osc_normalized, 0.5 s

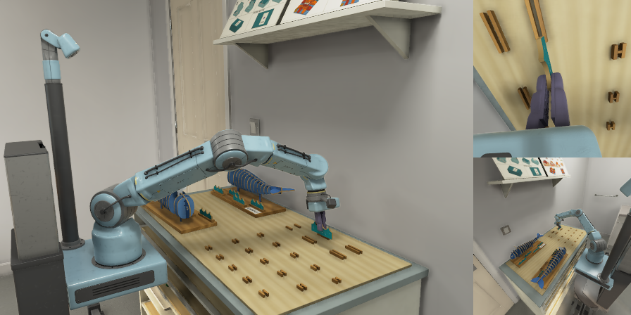R 657 -282 888, 0 -23 -97, -100 2 0, 5. Base. Camera -175 -1197 1362, 48 85 -19, 87 -50 -2

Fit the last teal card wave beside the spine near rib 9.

[-0.234, 0.702, 0.011, -0.003, 0.012, 0.016, 1.00, 0.000, 0.000, 0.000]
